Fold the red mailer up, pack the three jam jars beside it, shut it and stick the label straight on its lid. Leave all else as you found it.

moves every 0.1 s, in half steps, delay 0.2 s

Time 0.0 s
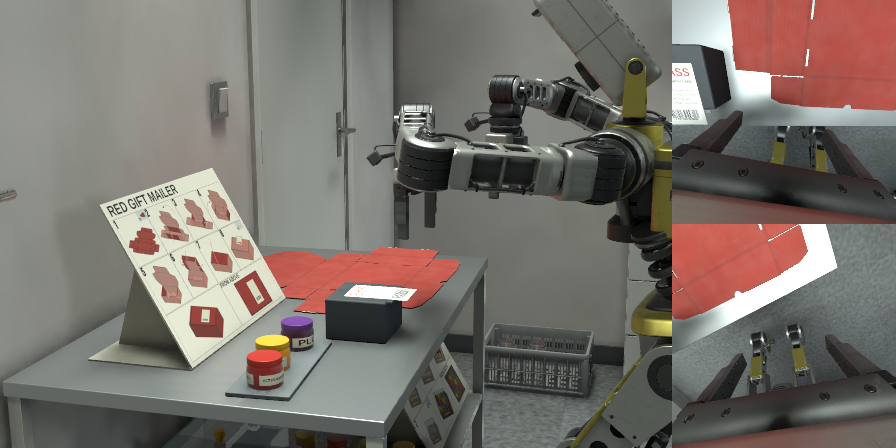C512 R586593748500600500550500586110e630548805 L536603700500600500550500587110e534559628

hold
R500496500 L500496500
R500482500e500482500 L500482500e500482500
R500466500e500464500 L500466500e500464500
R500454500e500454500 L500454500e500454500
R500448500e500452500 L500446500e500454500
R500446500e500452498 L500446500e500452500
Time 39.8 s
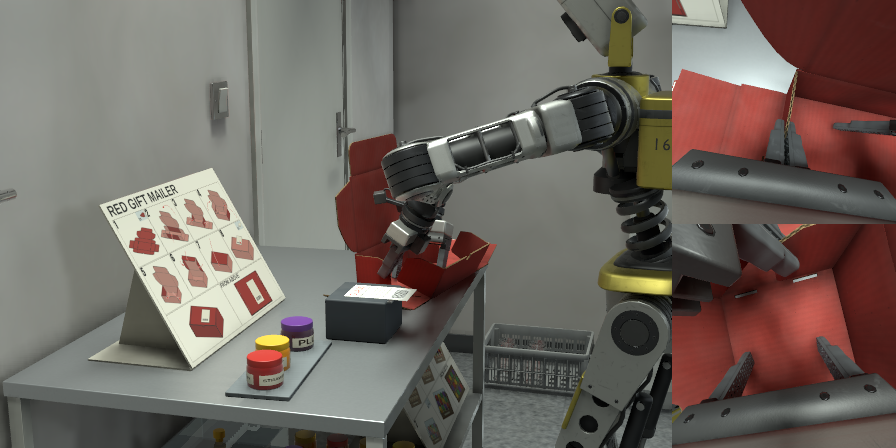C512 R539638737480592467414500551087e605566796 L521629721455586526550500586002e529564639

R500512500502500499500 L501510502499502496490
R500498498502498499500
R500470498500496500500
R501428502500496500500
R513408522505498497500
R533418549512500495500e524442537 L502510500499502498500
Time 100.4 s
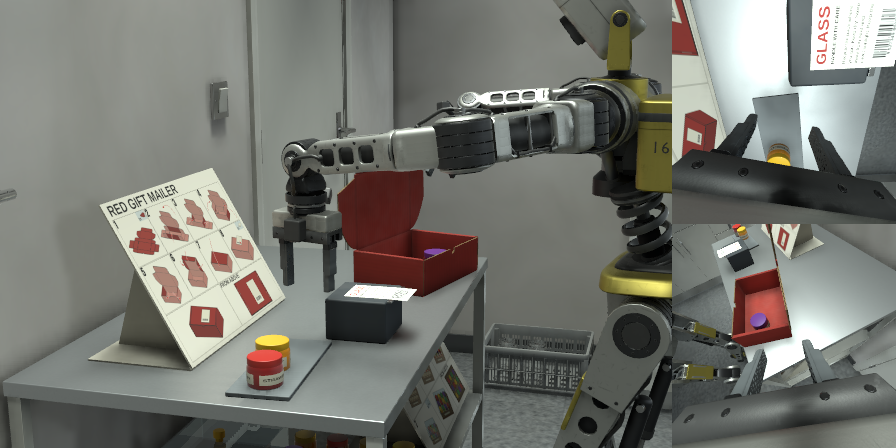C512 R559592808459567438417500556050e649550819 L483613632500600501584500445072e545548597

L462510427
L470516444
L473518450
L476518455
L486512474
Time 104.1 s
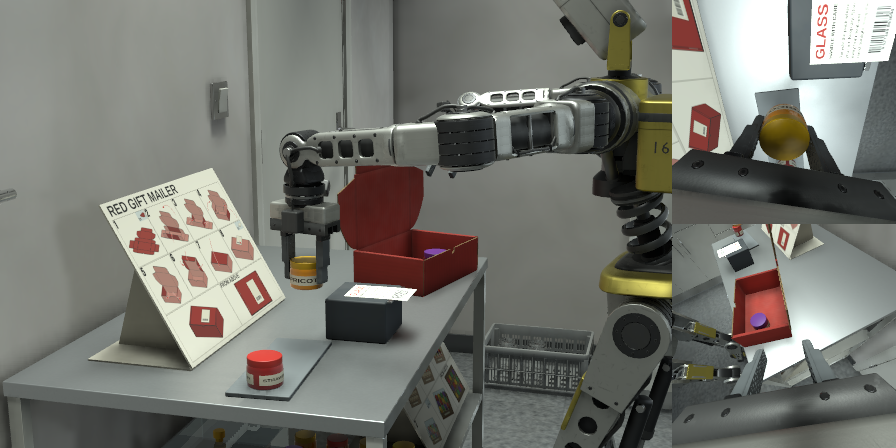C512 R559592808459567438417500556050e649550819 L486609639500600500584500445054e545547598

L548500600
L548500600
L548500602
L548498602500500500500
L548498600e465494561
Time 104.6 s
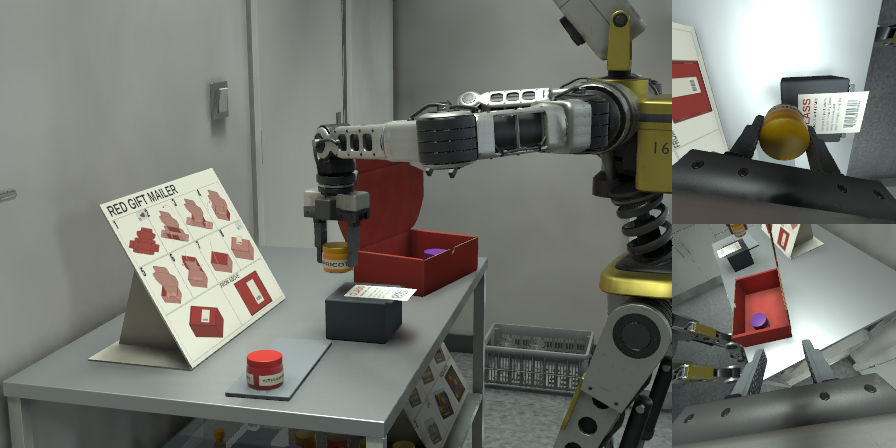C512 R559592808459567438417500556050e649550819 L499609666500600500584500445054e539547606

L546502599
L546502601
L546504599
L546504599
L544504601e482504592
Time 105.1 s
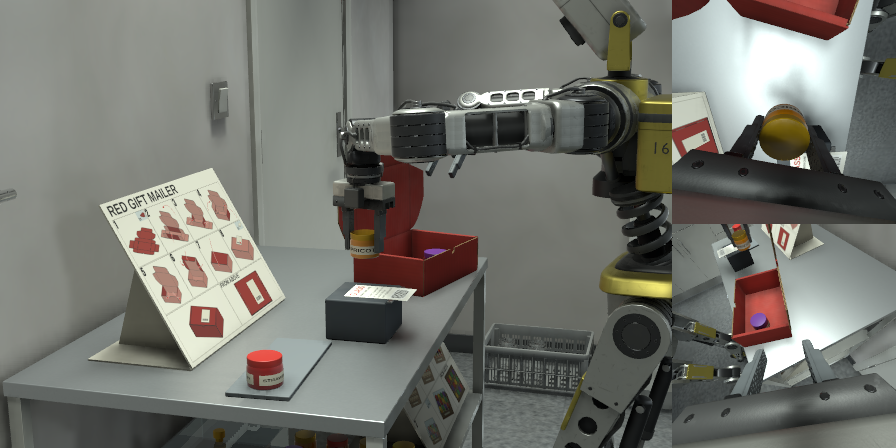C512 R559592808459567438417500556050e649550819 L513609696500600500584500445054e528547628

L546506601e488500594
L546506601e495504598
L546504599e501504597
L544504599
L543506597
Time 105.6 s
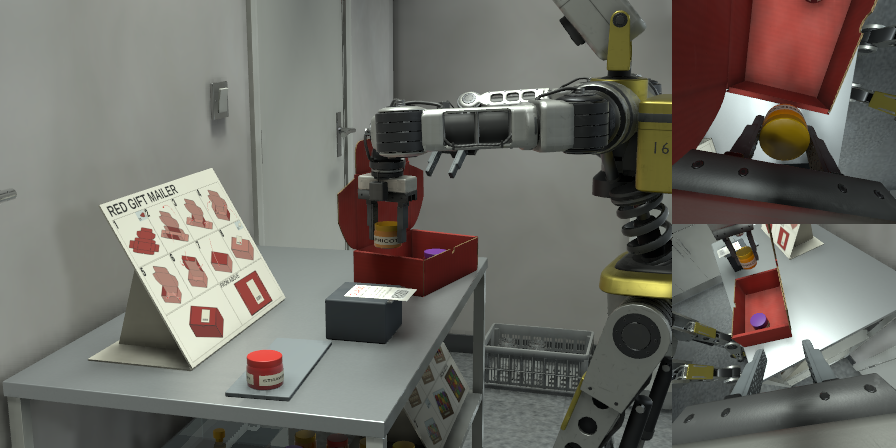C512 R559592808459567438417500556050e649549819 L526611723500600500584500445054e526548654

L541506586
L538508571
L534510557
L528512546
L516508527
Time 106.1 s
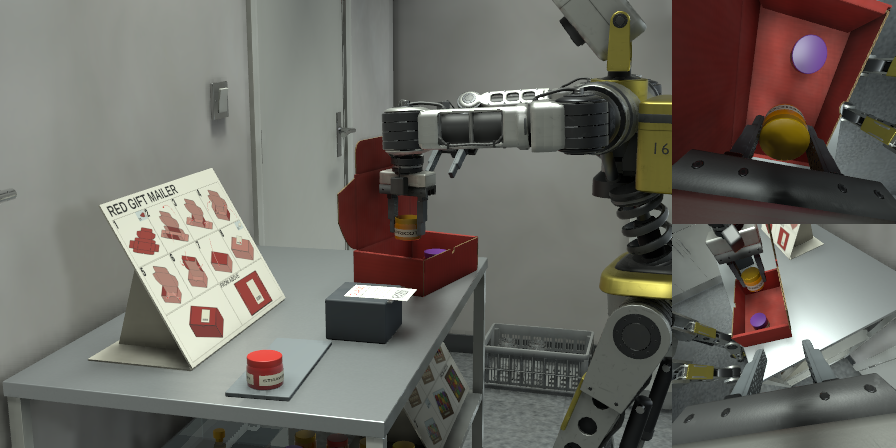C512 R559592808459567438417500556050e649550819 L536613744500600500584500445054e530551673

hold
hold
hold
L500528500e502510500
L500558500e505522505
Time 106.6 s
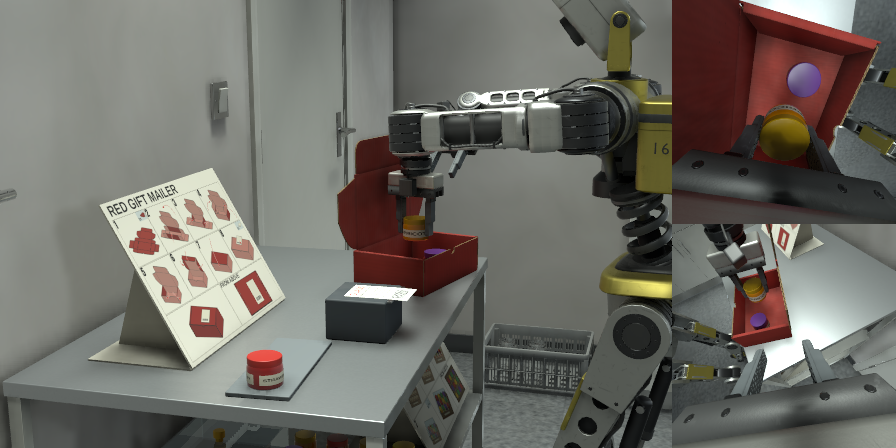C512 R559592808459567438417500556050e649550819 L540615751500600500584500445054e533552679

L500576498
L500574500
L500558500
L500536500
L500522498
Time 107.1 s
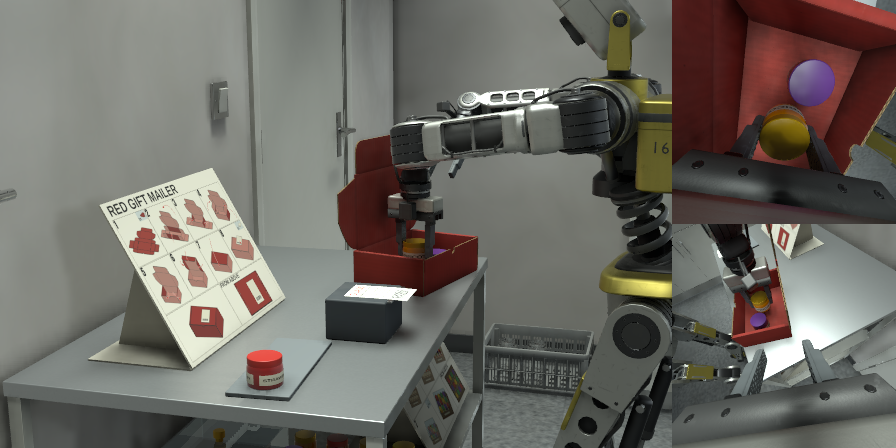C512 R559592808459567438417500556050e649550819 L540629750500600500584500445054e534559680

L500516500
L500508500
hold
hold
L500502500500500500518
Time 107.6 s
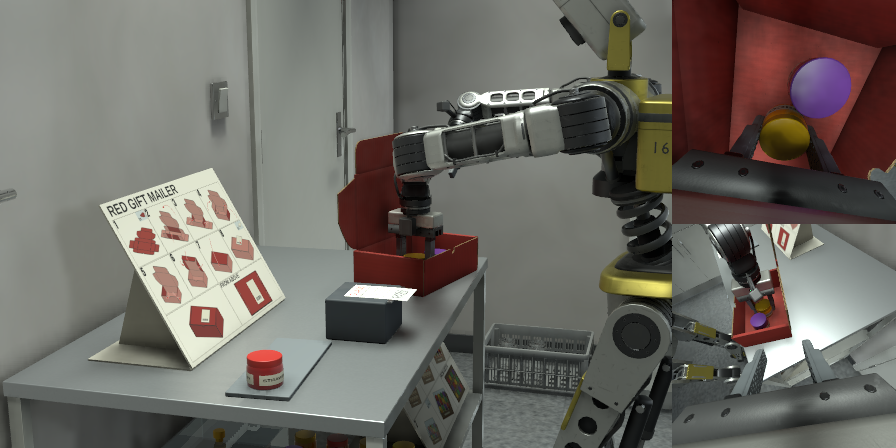C512 R559592808459567438417500556050e649550819 L540636751500600500584500445054e535563681

hold
hold
hold
L500492500
L500456500
L499418498e486454490
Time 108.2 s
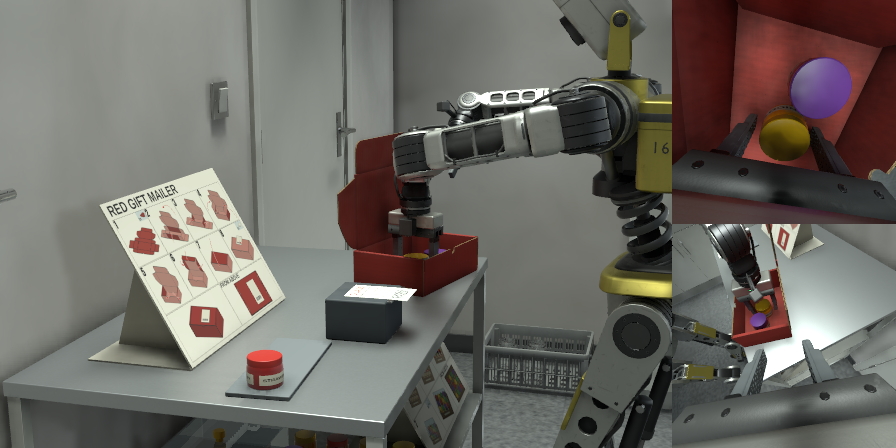C512 R559592808459567438417500556050e649550819 L540636750500600500584500445072e535563681

L491402486e481446483
L480408471e479448468
L462436444
L449464420
L447486405498500500500
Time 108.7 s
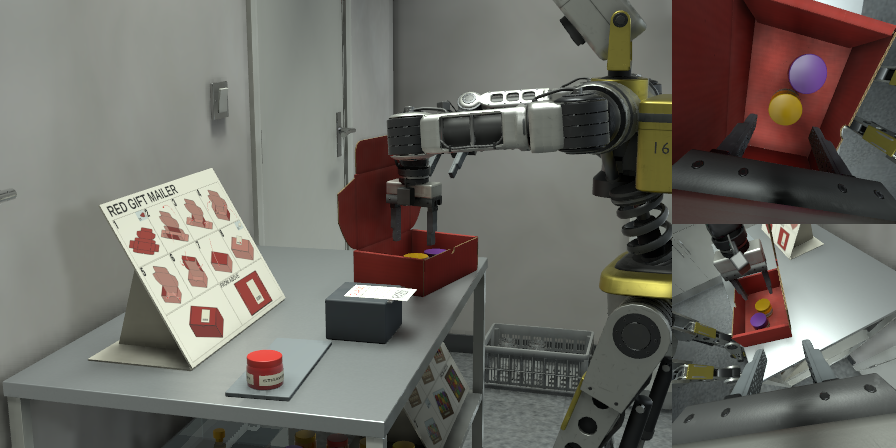C512 R559592808459567438417500556050e649550819 L537615746500600501583501445072e530551672

L452494400
L456498399498500501500e489488407
L457500397496500501500
L457502397496500501500
L457502397496500501500
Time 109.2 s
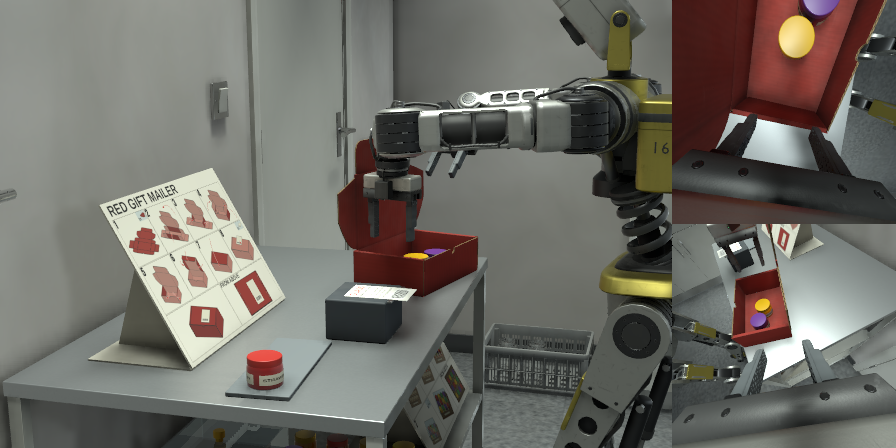C512 R559592808459567438417500556050e649550819 L523612720499600499584501445072e526548646

L459502398
L459502398498500501500
L459502398495500503500e524490419
L457500397
L457498397498500501500
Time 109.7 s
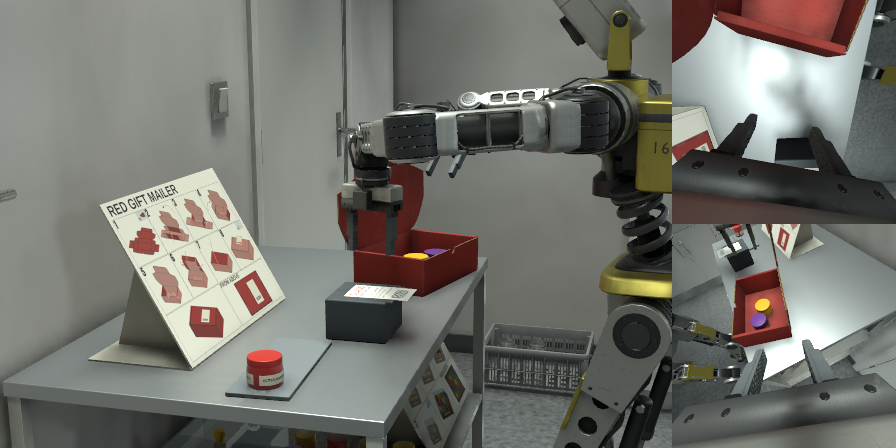C512 R559592808459567438417500556050e649550819 L512612692498600497584500445072e530547622

L457500397498500501500
L457502397496500501500
L457502397496500501500
L457500397497500503500
L459500398497500503500e531494458
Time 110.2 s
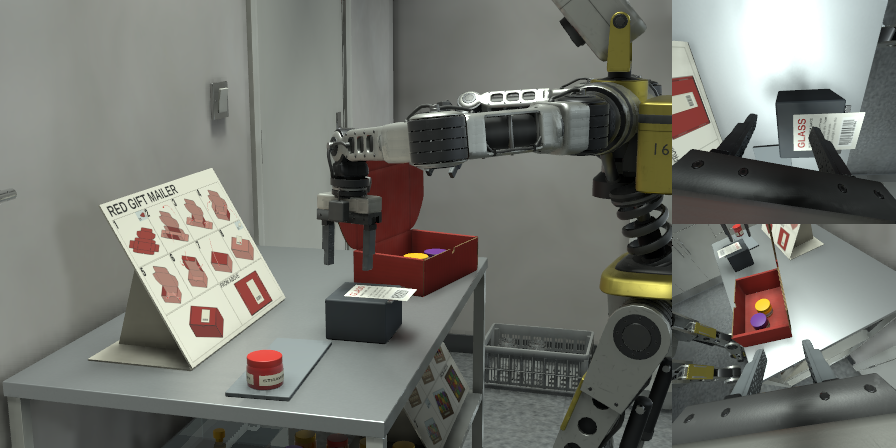C512 R559592808459567438417500556050e650550819 L500612664496600494583500445072e539548605

L459500398
L457500397498500501500
L457502397496500501500
L457500397495498503500
L456500399
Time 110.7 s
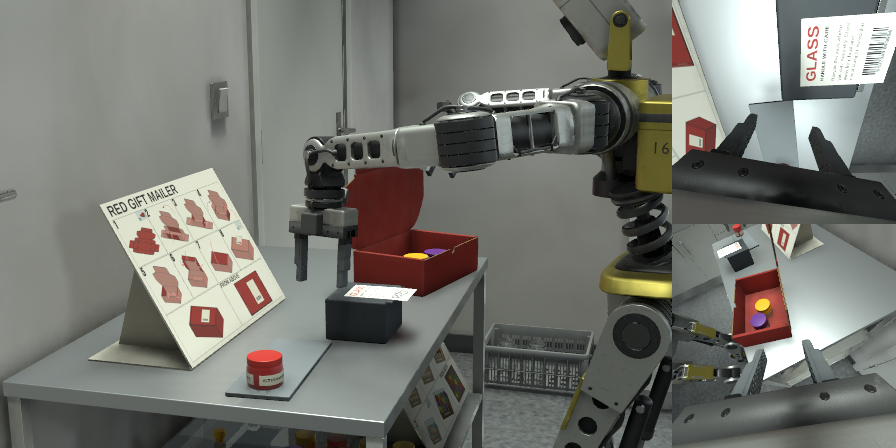C512 R559592808459567438417500556050e649550819 L490612639495600492583500445072e546547596

L459500398497500503500
L459502398
L458502399498500501500
L463508413498500501500
L468516429
